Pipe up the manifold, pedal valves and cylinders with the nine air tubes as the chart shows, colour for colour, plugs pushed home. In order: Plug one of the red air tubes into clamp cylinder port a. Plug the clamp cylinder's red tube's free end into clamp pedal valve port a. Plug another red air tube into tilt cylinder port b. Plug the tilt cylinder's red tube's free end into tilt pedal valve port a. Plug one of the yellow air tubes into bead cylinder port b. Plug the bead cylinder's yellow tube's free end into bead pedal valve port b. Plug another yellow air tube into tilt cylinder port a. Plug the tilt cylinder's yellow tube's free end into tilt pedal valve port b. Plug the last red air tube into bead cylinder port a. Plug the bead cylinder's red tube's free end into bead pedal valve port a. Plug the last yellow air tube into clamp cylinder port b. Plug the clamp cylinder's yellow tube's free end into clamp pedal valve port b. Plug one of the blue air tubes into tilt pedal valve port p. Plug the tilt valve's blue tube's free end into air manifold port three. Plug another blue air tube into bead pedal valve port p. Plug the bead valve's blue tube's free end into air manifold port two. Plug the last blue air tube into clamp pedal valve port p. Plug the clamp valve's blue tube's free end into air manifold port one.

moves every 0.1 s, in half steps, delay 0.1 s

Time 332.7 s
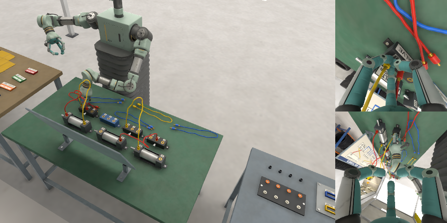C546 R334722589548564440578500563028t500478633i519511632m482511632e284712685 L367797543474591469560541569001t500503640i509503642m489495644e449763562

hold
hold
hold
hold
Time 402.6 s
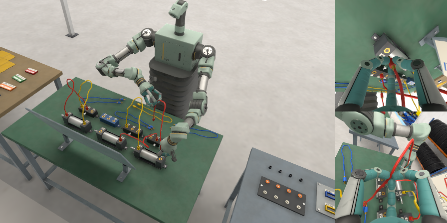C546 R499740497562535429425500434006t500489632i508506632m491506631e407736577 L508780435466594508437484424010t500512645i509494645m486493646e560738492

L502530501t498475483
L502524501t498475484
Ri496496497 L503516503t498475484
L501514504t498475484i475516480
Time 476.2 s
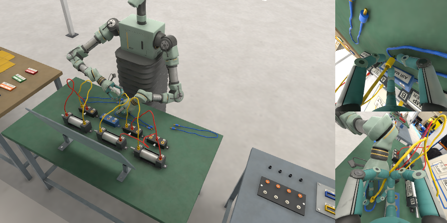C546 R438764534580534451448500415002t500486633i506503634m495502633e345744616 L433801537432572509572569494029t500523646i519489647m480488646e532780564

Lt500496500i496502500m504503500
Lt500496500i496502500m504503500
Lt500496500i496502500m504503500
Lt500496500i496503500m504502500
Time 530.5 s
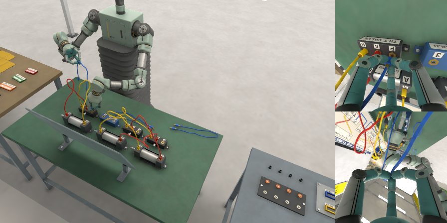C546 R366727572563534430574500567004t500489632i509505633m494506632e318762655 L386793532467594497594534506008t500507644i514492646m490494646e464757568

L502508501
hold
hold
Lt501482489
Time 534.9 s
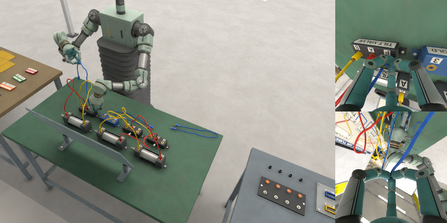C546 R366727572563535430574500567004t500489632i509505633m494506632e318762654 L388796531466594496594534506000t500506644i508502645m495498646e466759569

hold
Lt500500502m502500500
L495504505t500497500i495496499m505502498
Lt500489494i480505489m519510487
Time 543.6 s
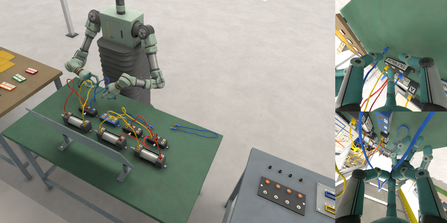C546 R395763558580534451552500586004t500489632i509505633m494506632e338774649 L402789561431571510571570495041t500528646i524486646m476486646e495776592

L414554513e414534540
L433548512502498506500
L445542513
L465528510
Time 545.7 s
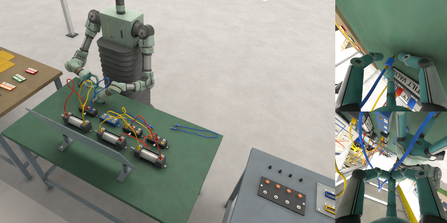C546 R395763558580534451552500586004t500489632i509505633m494506632e338774649 L383802563426566512566575498040t500527647i524486646m476486646e478783601

Lt500494499i496502500m503502500
Lt500494499i496503500m503502500
Lt500495500m503502500
Lt500496500i496503500m503502500
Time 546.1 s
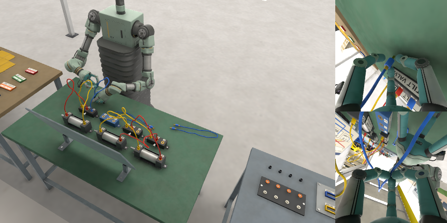C546 R395763558580534451552500586004t500489632i509505633m494506632e338774649 L383802564426566512566575498028t500520646i520489646m480488646e478783601

Lt500496500i496502500m504502500
Lt500495500i496502500m504502500
Li496502500m504502500
Lt500496500i496502500m504502500
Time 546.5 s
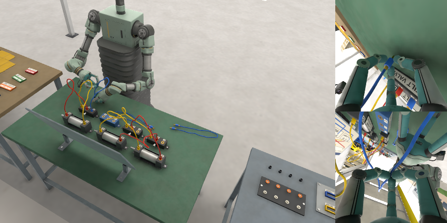C546 R395763558580534451552500586004t500489632i509505633m494506632e338774649 L383802564426566512566575498018t500514646i515491646m484490646e478783601

Lt500495500i496502500m504502500
Li500500499m499500500
Lt500496497i492504496m507504496
Lt500486491i479512487m521512487
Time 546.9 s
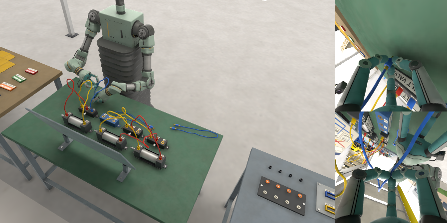C546 R395763558580534451552500586004t500489632i509505633m494506632e338774649 L383802564426566512566575498014t500511647i514492647m485491647e478783601

Lt500478485i469518476m532518476
Lt500478485i467517473m534518473
Li469514475m530513476
Lm527512478
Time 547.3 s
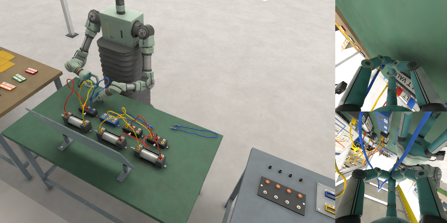C546 R395763558580534451552500586004t500489632i509505632m494506632e338774649 L383802564426566512566575498000t500499640i508497644m491498643e478783601

Lt500487491
Lt500508507i499498503m500496504
hold
Lt500506506i498499502m502497503
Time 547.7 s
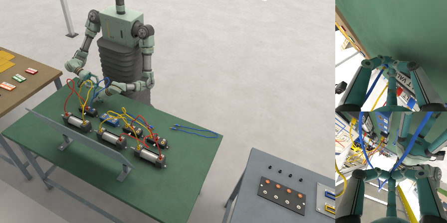C546 R395763558580534451552500586004t500489632i509505633m494506632e338774649 L383802564426566512566575498000t500501642i510496646m489497646e478783601

Lt500501503i494501500m506500500
Li494503499m506502499
Li494503499m506503499
Lt500501500i497502498m503502499
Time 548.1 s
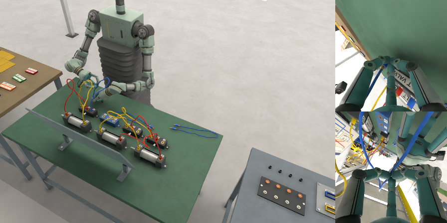C546 R395763558580534451552500586004t500489632i509505633m494506632e338774649 L383802564426566512566575498000t500505647i508495648m492495648e478783601

Lt500509500i504497499m496498499
Lt500515500i513492499m487493499
Lt500517500i516490499m484491499
Lt500515499
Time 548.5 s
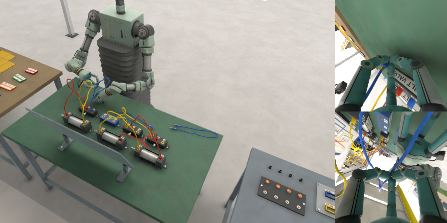C546 R395763558580534451552500586004t500489632i509505633m494506632e338774649 L383802564426566512566575498017t500516647i514492647m486492647e478783601

hold
Lm497498500
hold
hold
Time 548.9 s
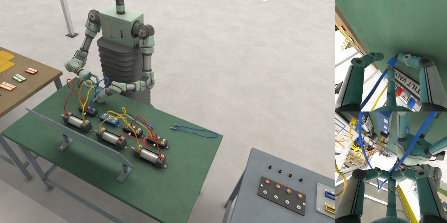C546 R395763558580534451552500586004t500489632i509505633m494506632e338774649 L383802564426566512566575498039t500527646i524486647m476487647e478783601

Lt500501501
hold
hold
L506494500
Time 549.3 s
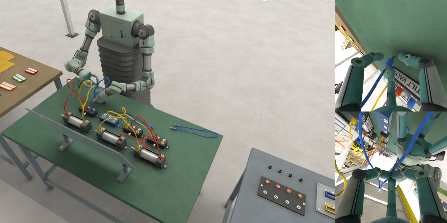C546 R395763558580534451552500586004t500489632i509505633m494506632e338774649 L383802564426566512566575498040t500527647i525486647m476486647e478783601

L516484500
L529472498
L534464497499500498500
L537458498496500495500
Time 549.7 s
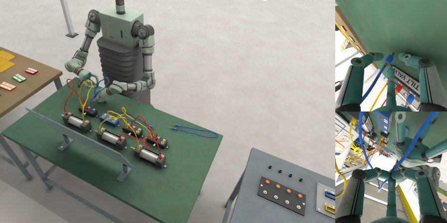C546 R395763558580534451552500586004t500489632i509505633m494506632e338774649 L386800563426566512566575498040t500528647i525486647m476486647e480783600

L537452498495500491500
L540444501494502487500
L542432503490502480500e529460440
L543430505489502476500e524454431
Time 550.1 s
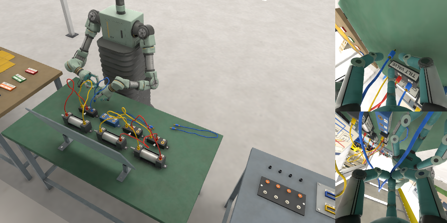C546 R395763558580534451552500586004t500489632i509505633m494506632e338774649 L392793563429570510570572496041t500528647i525486647m476486647e486779595

L537436506490502478500
L526452505493502481500
L516470504
hold
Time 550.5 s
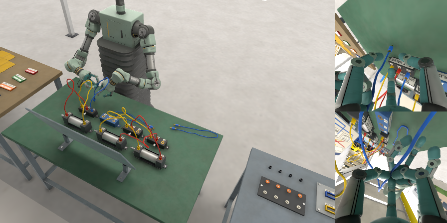C546 R395763558580534451552500586004t500489632i509505633m494506632e338774649 L397784563438578507577563492041t500528647i525486647m476486647e490773586

L503492503499500498500
hold
hold
hold
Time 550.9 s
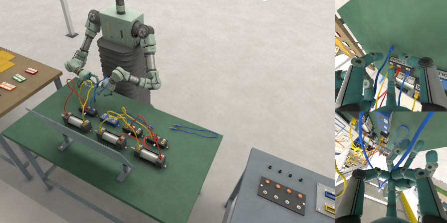C546 R395763558580534451552500586004t500489632i509505633m494506632e338774649 L398783563439579507578561492041t500528647i525486647m476486647e490771583

hold
hold
R501506502 L514494506
R501514502 L528492511
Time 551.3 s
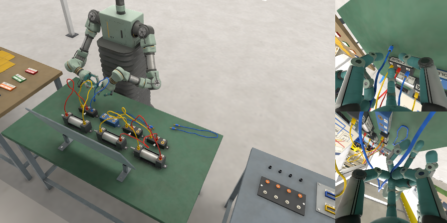C546 R395763558580534451552500586004t500489632i509505633m494506632e338774649 L398782563439579507578562492041t500528647i525486647m476486647e490771583

R501520504 L528492511
R501520504
R501514504
R499508502
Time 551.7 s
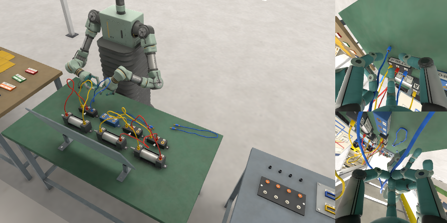C546 R395766558580534451552500586004t500489632i509505633m494506632e339775650 L402782565439579507578562492041t500528647i525486647m476486647e494770584

hold
hold
hold
hold
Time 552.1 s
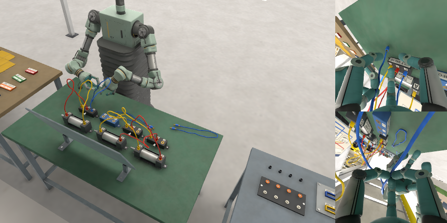C546 R395767558580534451552500586004t500489632i509505633m494506632e339775650 L402782565439579507578562492041t500528647i525486647m476486647e494770584

hold
hold
R501498502
hold
hold
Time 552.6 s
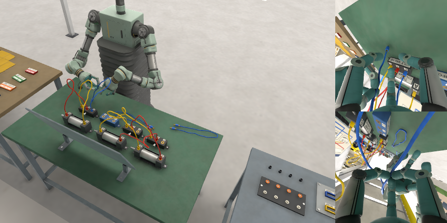C546 R395767558580534451552500586004t500489632i509505633m494506632e339775650 L402782565439579507578562492041t500528647i525486647m476486647e494770584

L488512501505500509500
L473530499510498520500
L456552498517498533500e467562582
L443566497522496542500
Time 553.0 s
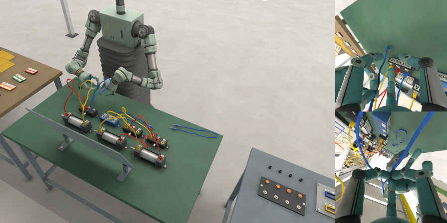C546 R395767558580534451552500586004t500489632i509505633m494506632e339775650 L400783564436576508576565493041t500528647i525486647m476486647e493772586

L437572499521496540500
L436570501518496534500
L438560507513496523500
L439550511
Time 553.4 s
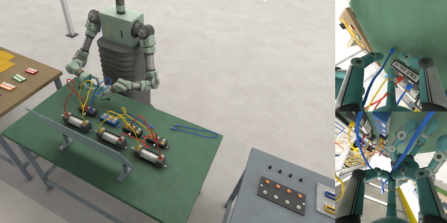C546 R395767558580534451552500586004t500489632i509505633m494506632e339775650 L390794564421560516561579502041t500528647i525486647m476486647e486781600

L443540512e439516527
L451530511501500502500
L467518509
hold
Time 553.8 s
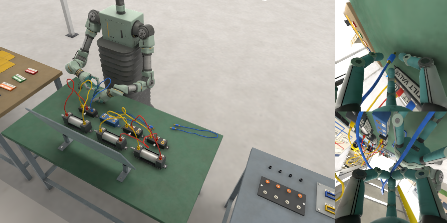C546 R395767558580534451552500586004t500489632i509505633m494506632e339775650 L381801565418555517556583505041t500528647i525486647m476486647e477785605

L495504504t500501500
hold
Lt500503501
hold
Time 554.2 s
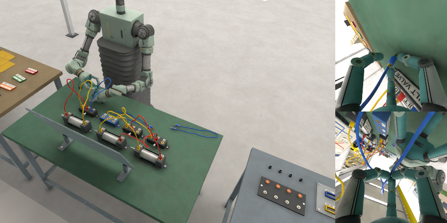C546 R395767558580534451552500586004t500489632i509505633m494506632e339775650 L379802566418555517556583505039t500526646i525486647m476486647e475785605

Lt500504501
Lt500505501
hold
Lt500506501
Lt500499501i496503500m504502500
L499504502t500497501i495503500m505503500
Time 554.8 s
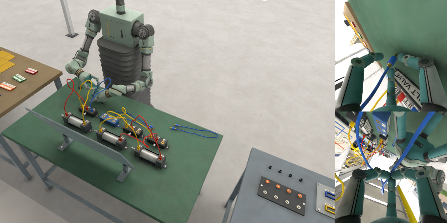C546 R395767558580534451552500586004t500489632i509505633m494506632e339775650 L379802566418555517556582505039t500526646i525486647m476486647e475785605

L496506501t500497501i495503500
Lt500495500i495503500m505503500
Lt500495500i495503500m505503500
Lt500495500i495503500m505503500
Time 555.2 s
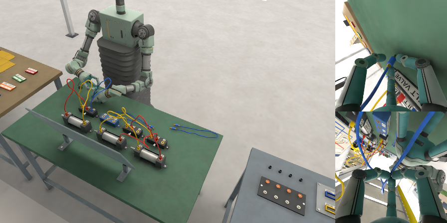C546 R395767558580534451552500586004t500489632i509505633m494506632e339775650 L379803566418555517557582505028t500522647i519489647m481489647e474785605

Lt500495500i495503500m505503500
Lt500495500i495503500m505503500
Lt500495500i495503500m505503500
Lt500497500i499501499m501500499
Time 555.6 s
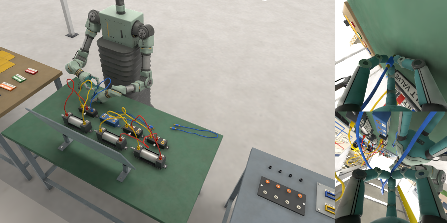C546 R395767558580534451552500586004t500489632i509505633m494506632e339775650 L378803565418555517556582505015t500515647i514492648m486492648e474785606

Lt500491495i485508491m515508491
Lt500481488i473515480m527515480
Lt500474482i466519471m534519471
hold
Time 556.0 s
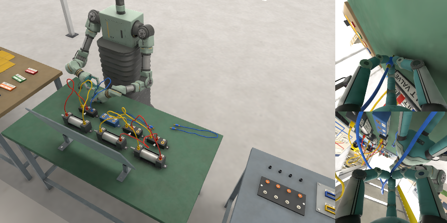C546 R395767558580534451552500586004t500489632i509505633m494506632e339775650 L378803566418555517556583505010t500512646i512494646m488494646e474785606

Lt500476484
Lm533518473
Lt500477485
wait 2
Rt500503498i495497497m502497498
Rt500498499i501501498m496500499
Rt500491500i507504500m490504501 Li467517473m533517473
Rt500490500i510506500m488505501
Rt500492501
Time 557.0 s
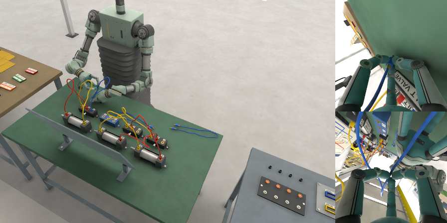C546 R395767558580534451552500586008t500486632i510506631m490506631e339775650 L378803566418555517556583505009t500511645i512494646m488494646e474785606

hold
hold
hold
Li466516472
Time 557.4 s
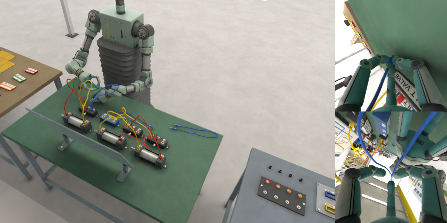C546 R395767558580534451552500586026t500479633i518511632m482510632e339775650 L378803565418555517556583505009t500511645i512494646m488494646e474785606

hold
R492490508
R474480520
R449466535
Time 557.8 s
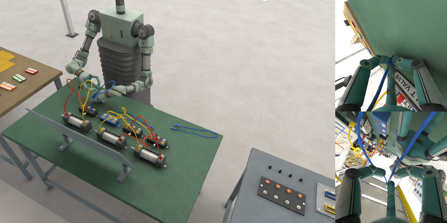C546 R395767558580534451552500586027t500478633i519511632m481510632e339775651 L378803565418555517556583505009t500511645i512494646m488494646e474785606

R426452547
R410434556503504503500 L501484502
R400416559508510508500 L501462502
R400400559514518515500e410442519 L511434495500494494500m534516472
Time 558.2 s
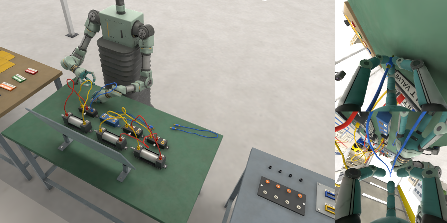C546 R385761564580535451552500585027t500478633i519511632m481510632e331773655 L378803566418555517556583505009t500511645i512494646m488494646e474785606

R403388556518524520500e406424505 L527408484504486484500
R408380550521528523500e405408493 L550406470507476471500
R409376548521530525500 L569422456510464460500
R415382544521532523500 L585446445509454452500e544444411
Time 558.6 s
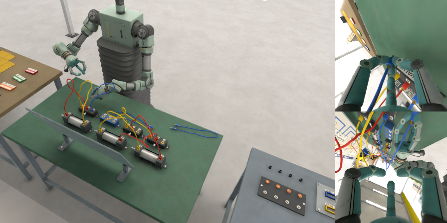C546 R370747571572544446560498580027t500478633i519511632m481510632e316762657 L380793564420558514560580509009t500511645i512494646m488493646e478782599

R422392540518530522500 L593462439508446448500e542440412
R435410535516526519500 L596468436506442448500e539434415
R449428526513520515500 L595472432505440449500e534428414
R466450520 L586478420501440452500e519428418
